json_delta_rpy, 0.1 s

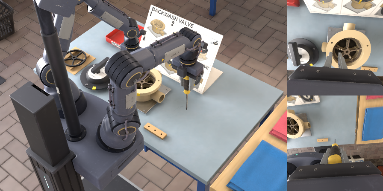R 315 -305 345, -1 0 -100, 0 -100 0, 29. L 425 81 143, 0 0 -100, -1 -100 0, 18. Base. Camera -645 -980 1540, 50 47 -73, 65 -76 -5

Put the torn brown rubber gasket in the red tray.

{"right": {"grip": 0.00}, "left": {"position": {"x": 5.3, "y": -14.7, "z": 0.2}}}
